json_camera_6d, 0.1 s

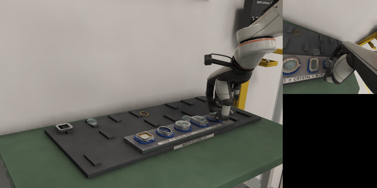R 235 71 930, -6 95 30, -10 -31 95, 21, tips 24 37 155, 24 95 157, 9 64 89, -14 61 80, -31 59 72. Base. Camera 370, 5 -95 -30
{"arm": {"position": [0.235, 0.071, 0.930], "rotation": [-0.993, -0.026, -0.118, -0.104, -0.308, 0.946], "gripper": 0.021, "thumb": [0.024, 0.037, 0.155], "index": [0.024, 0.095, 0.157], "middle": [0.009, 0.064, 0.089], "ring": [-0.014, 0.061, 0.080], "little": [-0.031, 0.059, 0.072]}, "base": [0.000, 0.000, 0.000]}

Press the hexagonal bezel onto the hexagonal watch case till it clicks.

{"arm": {"position": [0.234, 0.073, 0.930], "rotation": [-0.993, -0.025, -0.117, -0.104, -0.308, 0.946], "gripper": 0.023, "thumb": [0.024, 0.035, 0.155], "index": [0.024, 0.097, 0.157], "middle": [0.009, 0.063, 0.089], "ring": [-0.015, 0.061, 0.080], "little": [-0.030, 0.059, 0.072]}, "base": [0.000, 0.000, 0.000]}
